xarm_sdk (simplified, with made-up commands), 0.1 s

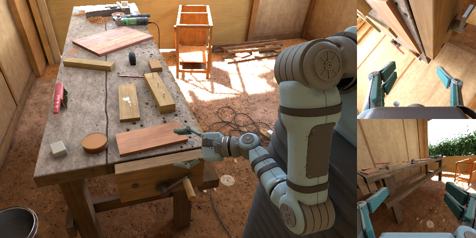R 355 -296 831, 76 64 -7, 63 -77 -11, 120. L 276 396 867, 52 79 -31, -75 25 -61, 93. Camera -324 556 1449, 77 -21 -60, -26 -97 0
right.set_servo_cartesian([354.6, -295.7, 830.6, -122.4, -82.6, -17.9])
right.set_gripper_position(850)
left.set_servo_cartesian([275.6, 395.8, 866.7, -117.2, 46.7, -54.0])
left.set_gripper_position(661)

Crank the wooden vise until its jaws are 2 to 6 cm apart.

right.set_servo_cartesian([354.6, -295.6, 830.6, -122.4, -82.6, -17.9])
left.set_servo_cartesian([269.4, 399.5, 859.6, -119.5, 39.8, -49.6])
left.set_gripper_position(626)
